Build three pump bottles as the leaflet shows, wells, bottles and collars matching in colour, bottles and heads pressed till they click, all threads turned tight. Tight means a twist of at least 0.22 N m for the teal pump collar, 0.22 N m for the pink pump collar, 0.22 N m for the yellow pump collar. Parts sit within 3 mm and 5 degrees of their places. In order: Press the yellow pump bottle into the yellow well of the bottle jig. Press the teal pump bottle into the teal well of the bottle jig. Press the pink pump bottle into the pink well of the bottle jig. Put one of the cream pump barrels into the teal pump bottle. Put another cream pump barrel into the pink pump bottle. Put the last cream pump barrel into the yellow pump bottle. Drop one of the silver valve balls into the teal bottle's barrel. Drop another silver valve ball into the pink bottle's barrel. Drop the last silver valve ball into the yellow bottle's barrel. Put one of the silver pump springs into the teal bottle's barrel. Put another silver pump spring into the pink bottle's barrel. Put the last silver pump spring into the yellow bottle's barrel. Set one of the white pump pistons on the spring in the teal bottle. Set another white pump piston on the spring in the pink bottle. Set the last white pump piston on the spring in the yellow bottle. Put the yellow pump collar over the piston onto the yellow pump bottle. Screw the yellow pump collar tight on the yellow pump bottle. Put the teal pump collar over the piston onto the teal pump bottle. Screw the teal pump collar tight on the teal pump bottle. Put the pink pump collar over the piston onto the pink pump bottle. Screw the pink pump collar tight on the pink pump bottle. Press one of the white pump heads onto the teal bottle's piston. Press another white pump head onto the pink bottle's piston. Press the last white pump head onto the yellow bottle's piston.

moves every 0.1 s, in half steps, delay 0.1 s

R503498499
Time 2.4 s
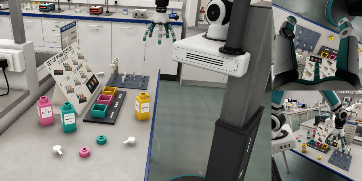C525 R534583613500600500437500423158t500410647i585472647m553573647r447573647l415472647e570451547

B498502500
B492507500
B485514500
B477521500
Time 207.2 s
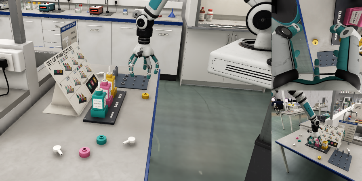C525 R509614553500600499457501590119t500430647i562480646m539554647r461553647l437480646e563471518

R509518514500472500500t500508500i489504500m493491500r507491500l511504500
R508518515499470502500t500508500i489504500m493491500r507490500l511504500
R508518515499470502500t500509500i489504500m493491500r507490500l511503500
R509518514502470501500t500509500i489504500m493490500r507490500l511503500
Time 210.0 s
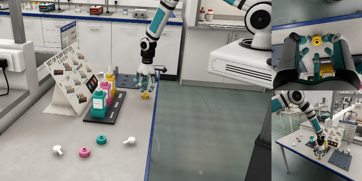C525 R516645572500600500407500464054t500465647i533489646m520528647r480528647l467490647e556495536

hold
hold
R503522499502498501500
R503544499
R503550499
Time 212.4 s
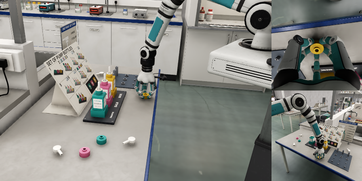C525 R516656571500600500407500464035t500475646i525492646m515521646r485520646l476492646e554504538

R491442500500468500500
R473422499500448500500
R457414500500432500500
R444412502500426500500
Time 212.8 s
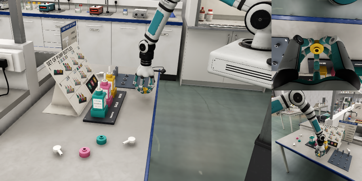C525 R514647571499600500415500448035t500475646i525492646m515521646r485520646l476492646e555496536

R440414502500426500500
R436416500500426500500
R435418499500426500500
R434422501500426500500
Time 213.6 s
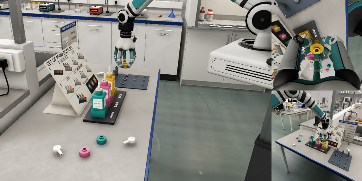C525 R484609571499600500519500402035t500475646i525492646m515521646r485520646l476492646e553486525

R429440501500430500500
R441470500501440503500i483507491m491484491
R459500501501456503500
R479508500500476500500
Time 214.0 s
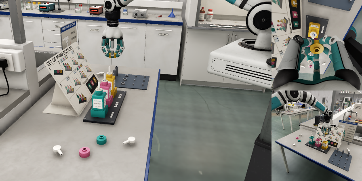C525 R468597571499600500566500425035t500475646i525492646m515521646r485520646l476492646e549492524

hold
hold
hold
R504520500
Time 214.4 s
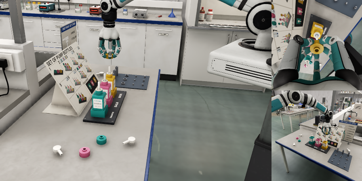C525 R465598571500600500574500432035t500475646i525492646m515521646r485520646l476492646e547496524

R504542497
R504552497501500503500
R503550499
R505544498
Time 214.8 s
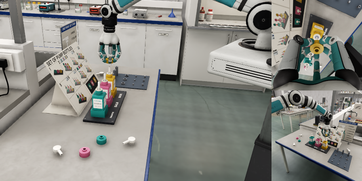C525 R465606571499600500573501432035t500474646i525492646m515521646r485520646l476492646e546499524

R503534499
R503526499
R504520500
R504510500
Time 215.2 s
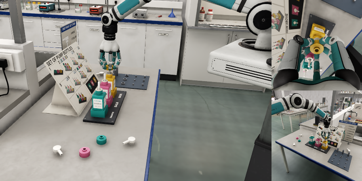C525 R465615570498600500573501432035t500475646i525492646m515521646r485520646l476492646e544504525

hold
R503498499
hold
R503500499
R503508499
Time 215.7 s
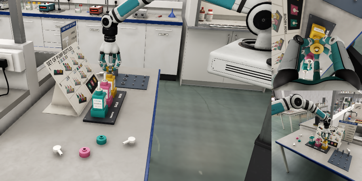C525 R465617570498600500573501432035t500475646i525492646m515521646r485520646l476492646e544504525

R504518502
R504520502
R503516499
R503512499
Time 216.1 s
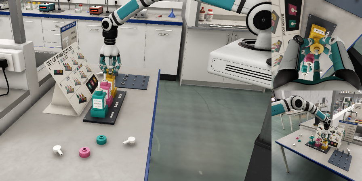C525 R465621570499600500573501432035t500475646i525492646m515521646r485520646l476492646e543507526

R503508499500508500500
R504504500500544500500
R504504500500584500500
R504504500498602499500
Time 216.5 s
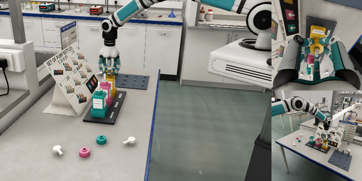C525 R465622570498600501556501417035t500474646i525492646m515520646r485520646l476493646e543508526

R504504500498604499500
R504504500498604499500
R505504498500606500500
R505504498500606500500
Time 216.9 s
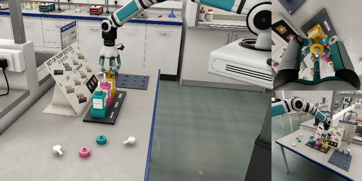C525 R465622570499600501490500400035t500474646i525492646m515520646r485520646l476493646e543509526

R505504498497604501500
R505504498497604501500
R505504498498606499500t500512494i484508492r510487492l518504491
R505504498498606499500
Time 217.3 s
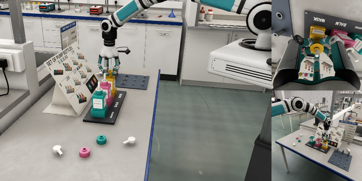C525 R465622571499600500416500446035t500474646i525492646m515520646r485520646l476493646e543509526

R505504498498606499500
R505502498498604499500
R505502498500604500500
R505504498500606500500
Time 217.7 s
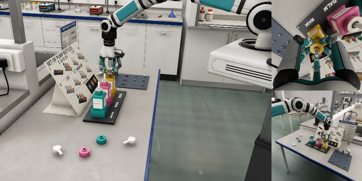C525 R465622571500600500403500522035t500475646i525492646m515521646r485520646l476492646e542510526

R505504498497606501500
R505502498497606501500
R505502498498604499500
R504504497498604499500
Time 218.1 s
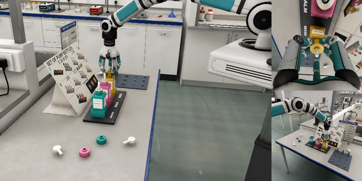C525 R465622571500600499440500580035t500475646i525492646m516521646r486521646l476492646e543510526

R504504497500606500500
R505502498500606500500
R504502497497604501500
R504504497497604501500
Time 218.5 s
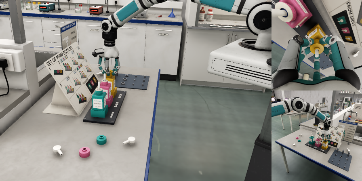C525 R465622570499600499525501597035t500475646i525492646m516521646r486521646l476492646e543510526

R504502497500606500500
R504502497500606500500
R504504497498604499500
R503502499498604499500
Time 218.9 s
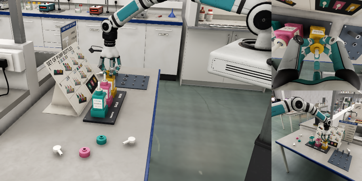C525 R465622570499600500587501549035t500475646i525492646m516521646r486521646l477492646e543509526

R503502499500606500500
R504504500499604502500
R504502500499576502500i483508491r508486492
R504502500498536499500
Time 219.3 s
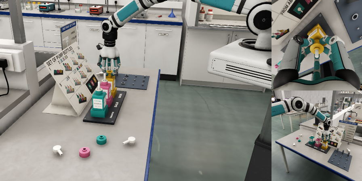C525 R465623570498600500597502476035t500475646i525492646m516521646r486520646l476492646e543509526

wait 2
Rt500508496i488505494m493489494r507490495l512503494
Rt500502499i496502499m498497499r502497499l504501499
Rt500499500i501500500m501500500r500501500l499500500
Rm501500500
Rm501500500r500501500
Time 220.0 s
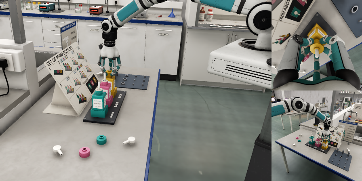C525 R465623570499600500595501467038t500473646i526491647m516522647r484521646l475492647e543509526

Rt500499500i501500500m500501500r499500500l499500500
Rt500497500i503499500m502503500r498502500l497499500
Rt500496500i504499500r498503500l497499500
Ri502499500
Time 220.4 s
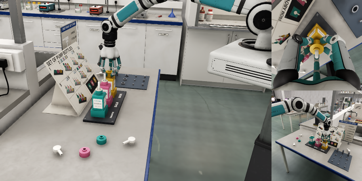C525 R465623570499600500594501467041t500471646i528491646m517523647r484522646l474492647e543509526

R503498499t500499500r499502500l497499500
R503498499500490500500
R503498499502452501500t500499500i501500500m500501500r499501500
R503496499502416501500
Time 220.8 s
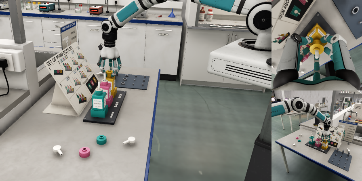C525 R465623570499600499595501470046t500469646i530490646m518525647r482525646l470490647e543510526

R504496500500402500500
R504496500500400500500
R504496500500400500500
R502496501500400500500
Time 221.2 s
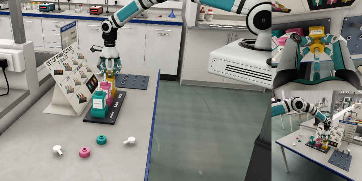C525 R465623570499600499592501539048t500468646i531490647m518526647r481526646l470490647e543509526

R502498501502400501500
R503498499502400501500
R503496499500400500500
R504496500500400500500
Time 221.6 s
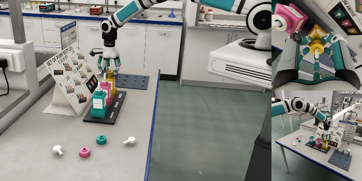C525 R465623570499600500539500592048t500468646i531490647m518526647r481526646l470490647e543509526

R504496502500400500500
R504496502502400501500
R503498499502400501500
R503496499500400500500
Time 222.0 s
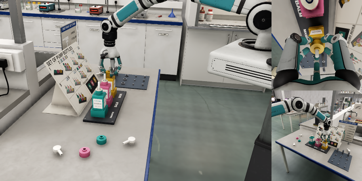C525 R465623570499600500455500589048t500468646i531490647m518526647r481526646l470490647e543509526

R503498499500400500500
R504498500500400500500
R504496500500400500500
R503496499500400500500
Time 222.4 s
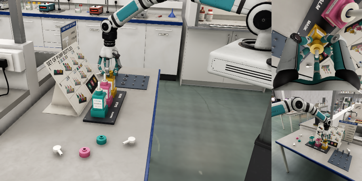C525 R465623570500600500409500541048t500468646i531490647m518526647r481526646l470490647e543509526

R503498499500400500500
R503498499502400501500
R504498502502400501500
R504498502500400500500
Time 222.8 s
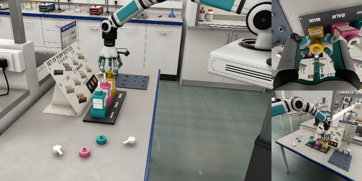C525 R465622570499600500410500457048t500468646i531490647m518526647r481526646l470490647e543509526

R504498500500400500500
R503498499500400500500
R503498499500402500500i499500500m500499500l501500500
R503498499500434500500t500503500i496501500m497496500r502497500l504501500
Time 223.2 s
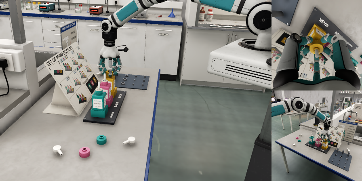C525 R465622570500600500465500406048t500468646i531490647m518526647r481526646l470490647e543509526

R503496499501476503500t500507500i495501500r503497500l505501500
Rt500504500i495501500m497496500r503497500l505502500
R504498502500500500500t500504500i495502500m497496500r503496500l505502500
Rt500498500i496502500l500500499
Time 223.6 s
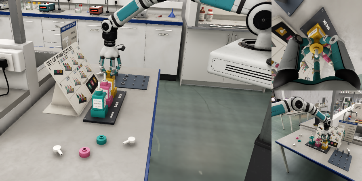C525 R465622570499600500485500401039t500472647i526491647m516522647r484523646l473491647e543509526

Rt500501500i498501499m499498499r501499500l503501499
Rt500506497i492502496m495492495r505493496l510503495
Rt500510496i487504493m492488493r508489493l515505493
Rm492489494r507490494
R503496499500504500500
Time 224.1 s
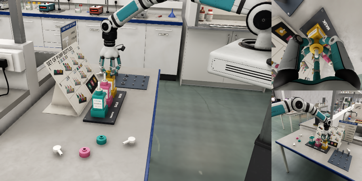C525 R465623570500600500485500401036t500473646i524492646m515520646r485521646l474492646e543509526

R503496499500534500500l514504494
R503498499500574500500
R504498500500596500500
R504498500499600502500t500509496i487505493m491489493r507489494l516505493
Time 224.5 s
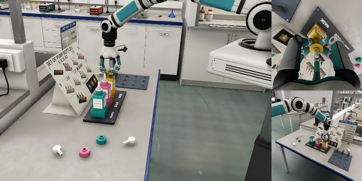C525 R465623570500600500466500406035t500474646i524492646m515520646r485521646l474492646e542509526

R504498500499600502500t500511495i485506492m489487492r509487493l518505492
R504498500498602499500t500512495i484506492m489486491r509486492l519506491
R504498500498602499500t500511495r509485492
R504498500500600500500m489485491
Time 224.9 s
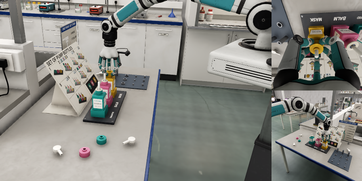C525 R465623570499600500406499465035t500474646i524492646m514520646r485521646l475492646e543509526

R504496500500600500500
R504496500498600499500
R504498500497600501500
R504498500499600502500
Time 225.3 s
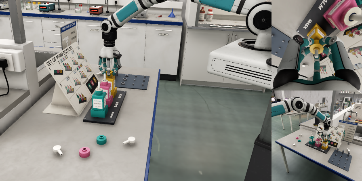C525 R465623570500600500408500540035t500474646i524492646m515520646r486521646l475492646e542509526

R505496498500600500500
R505498498498600499500
R505498498497602501500
R505496498499602502500
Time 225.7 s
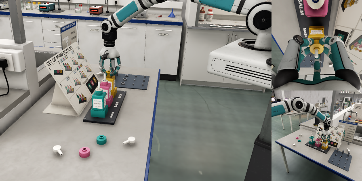C525 R465623570500600500462500593035t500474646i524492646m515520646r486521646l475493646e542509526

R505498498500600500500i483507491m488486491
R505498498498600499500
R505498498498600499500
R505498498498600499500
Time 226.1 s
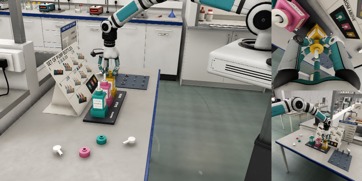C525 R465623571499600500538500593035t500474646i524492646m515520646r486521646l475492646e543509526

R505498498499600502500
R505498498499600502500
R504498497498600499500
R504498497498602499500
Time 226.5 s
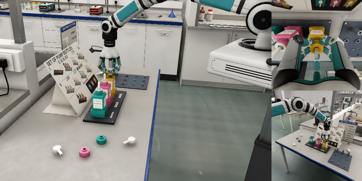C525 R465623571499600500592501540035t500474646i524492646m515520646r486521646l475492646e543509526

R504498497500602500500
R504498497500578500500
R504496497500536500500
hold
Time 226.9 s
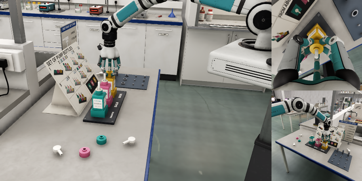C525 R465623571500600500596500471035t500474646i524492646m515520646r486521646l475492646e542510526

hold
Rt500509496i487506493m490490493r506489494l514505493
Rt500503499i496502498m497496498r502496498l505502498
Rt500499500i501500500m501500500r500501500l499500500
hold
R503498499m500501500r500501500
Rt500500499i500500499m500501500r499501500l499500500
Rt500497500i502499500m501503500r498502500l497499500
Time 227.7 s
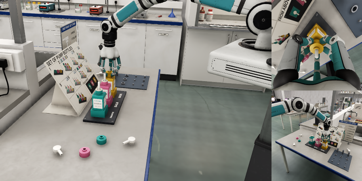C525 R465623570500600500594500467038t500472646i526491647m516521647r485522646l473492647e542510526

Ri503499500
hold
Ri502500500m502502500r499501500l498499500
R504498500499492502500r498501500
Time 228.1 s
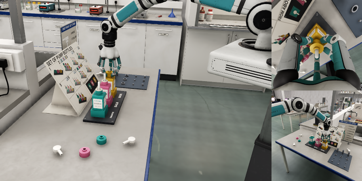C525 R465623570500600500595500467044t500469646i529491646m517524647r484524646l471491647e542510526

R504498500499458502500t500499500i501500500m501502500r498501500
R502496501500420500500
R503496499502402501500
R503498499502400501500
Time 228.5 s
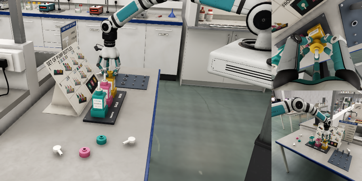C525 R465623570499600499600501509047t500468646i530491646m519526647r482525646l470490647e543510526

R504498500502400501500
R504498500500400500500
R504496502500400500500
R502498501500400500500
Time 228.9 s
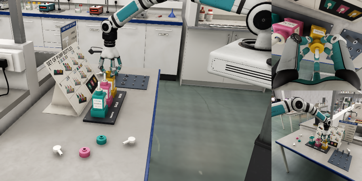C525 R465623570499600500565501576047t500468646i530491646m519526647r482525646l469490647e543509526

R503498499500400500500
R503498499502400501500
R503496499502400501500
R504496500500400500500
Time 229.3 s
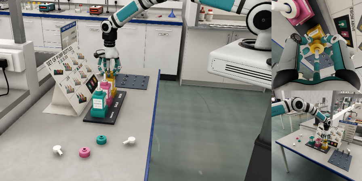C525 R465623570499600500494500600047t500468646i530491646m519526647r482525646l469490647e543509526

R504498500500400500500
R504498502500400500500
R503498499500400500500
R503498499500400500500
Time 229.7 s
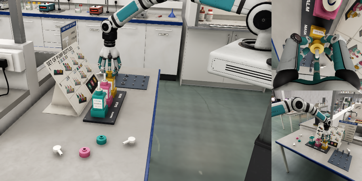C525 R465623570499600500433500574047t500468646i530491646m519526647r482525646l469490647e543509526

R503498499502400501500
R503498499502400501500
R503496499500400500500
R504498500500400500500
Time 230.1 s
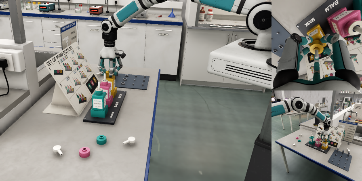C525 R465623570499600500400499496047t500468646i530491646m519526647r482525646l469490647e543509526

R504498502500400500500
R502498501502400501500
R503498499502400501500
R503496499500398500500
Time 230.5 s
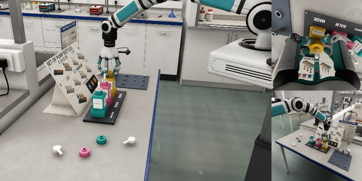C525 R465623570499600500424499435047t500468646i530491646m519526647r482525646l469490647e542510526

R504496500500400500500m500499500l501500500
R504498502500432500500t500503500i496501500m498496500r502497500l504501500
R502498501500472500500t500504500i495501500m497496500l505502500
R503498499t500504500m497496500r502497500l505502500
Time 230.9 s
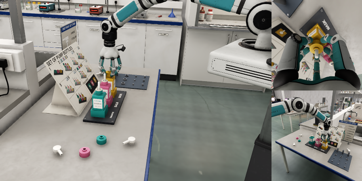C525 R465623570500600500484500401044t500470646i528491647m518524647r482524646l471490647e542510526

Rt500504500i495501500m497496500r503497500l505502500
Rt500504500m497496500r502497500l501500500
Rt500499500i500500499m499499500r503496500
Rt500504498i494502497m496495497r503496498l508503497
Rt500509496i487504494m492489493r507491494l515505493
Rt500514494i481506491m489484490r510486491l521507490
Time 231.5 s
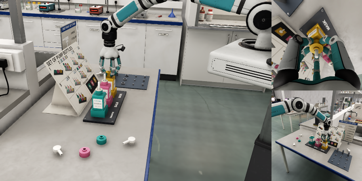C525 R465623570500600500485500401037t500472647i525491647m515521647r485521647l474491647e542510526

Rm489485491
R504496500499530502500l519506490
R504498500499572502500
R504498500500596500500
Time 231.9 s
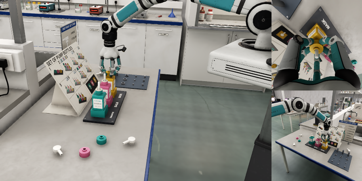C525 R465623570499600499475499403035t500474646i524492646m515520646r485521646l475492647e543510526

R504498500500600500500
R504498500498600499500
R504498500498600499500
R504498500500600500500
